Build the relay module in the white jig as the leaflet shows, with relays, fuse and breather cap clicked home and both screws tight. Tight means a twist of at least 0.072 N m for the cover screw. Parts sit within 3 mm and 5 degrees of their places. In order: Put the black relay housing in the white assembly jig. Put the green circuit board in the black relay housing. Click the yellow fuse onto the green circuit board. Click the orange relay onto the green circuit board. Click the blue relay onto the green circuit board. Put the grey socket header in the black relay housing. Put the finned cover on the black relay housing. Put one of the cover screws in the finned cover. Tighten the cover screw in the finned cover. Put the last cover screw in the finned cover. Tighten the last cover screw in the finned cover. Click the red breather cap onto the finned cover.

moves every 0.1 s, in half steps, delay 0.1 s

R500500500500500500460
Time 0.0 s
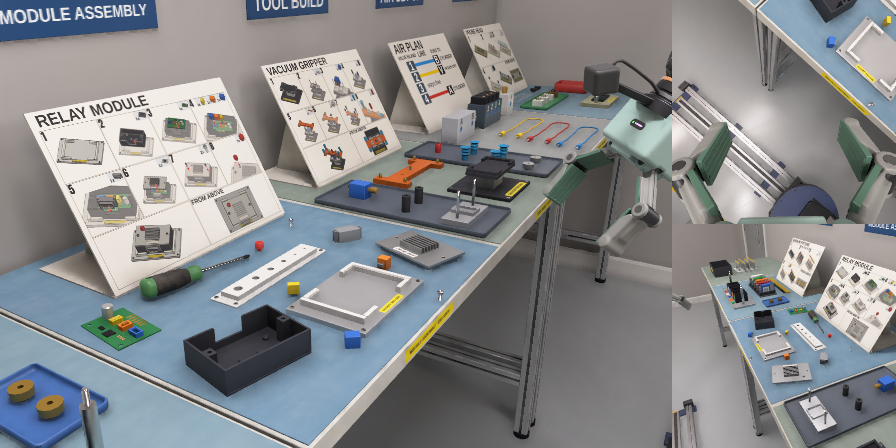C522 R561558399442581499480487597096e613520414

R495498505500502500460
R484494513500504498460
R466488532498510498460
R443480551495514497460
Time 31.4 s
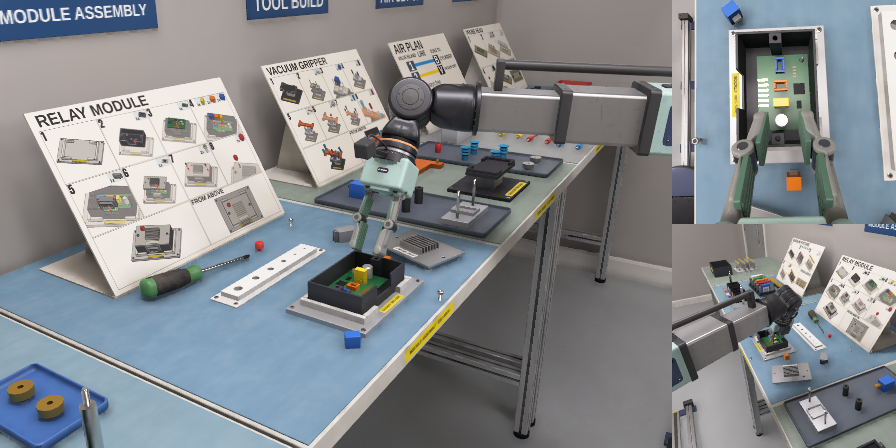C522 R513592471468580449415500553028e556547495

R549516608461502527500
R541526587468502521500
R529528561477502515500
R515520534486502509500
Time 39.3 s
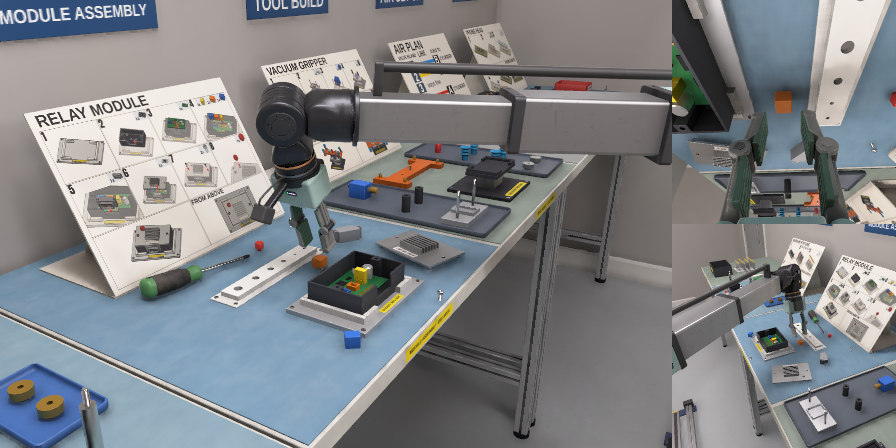C522 R491596480513597521415500553036e508542469

R507480513442500537500
R507484515442500537500
R510488516442500537500
R509492514442500537500
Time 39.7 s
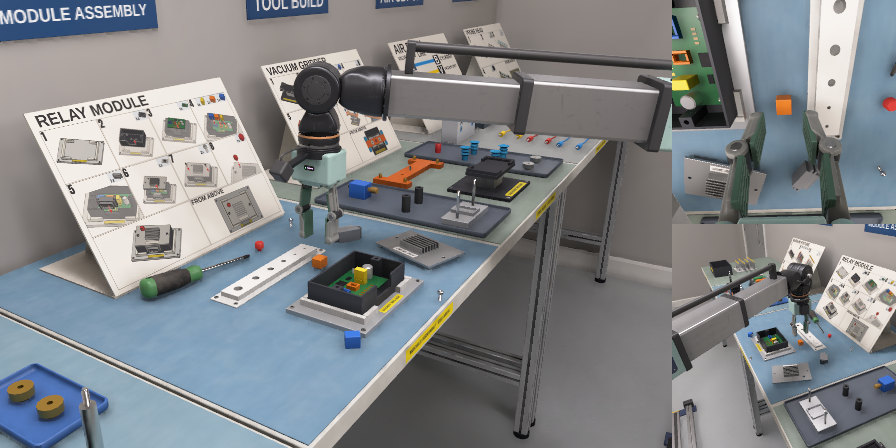C522 R492593482493599490415500553036e520539486

R509498514446500534500
R507502513453500530500
R506504509464500522500
R504504507475500516500
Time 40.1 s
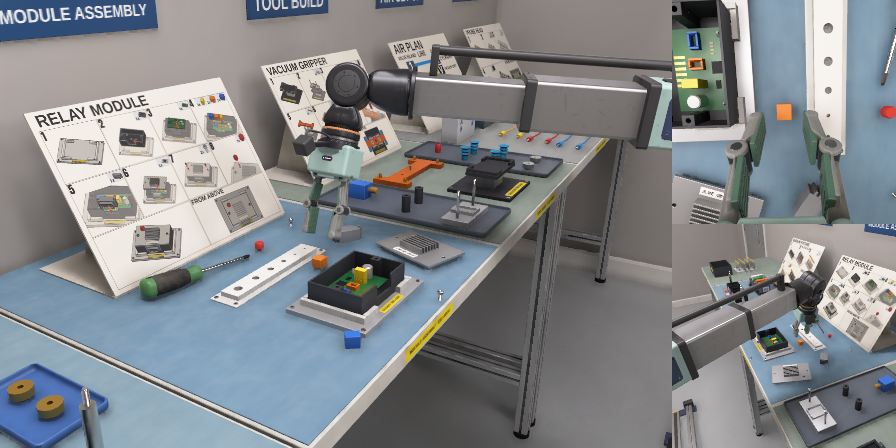C522 R493593484477590464415500553036e531543500

R503502504486500509500
R500502502493500506500
hold
hold
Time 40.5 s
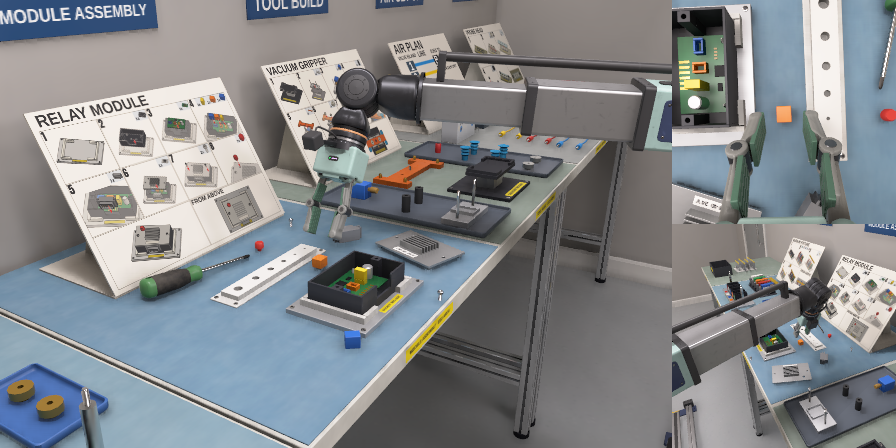C522 R493593485474587458415500553036e533545503

hold
R500508500
R497518496
R495534495
R492544491
